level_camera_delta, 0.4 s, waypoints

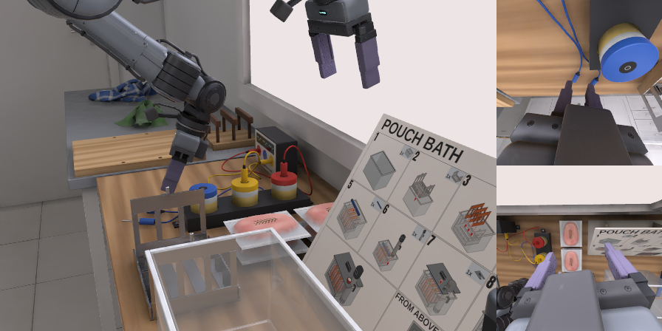R 158 146 809, 24 96 14, 50 0 -87, 94. L -175 405 984, -40 91 -9, 8 -6 -99, 28. Base. Camera 1274, -1 35 94, 100 2 0

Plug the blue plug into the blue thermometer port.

R500500500500500500500 L479517503494501528500 B500500500
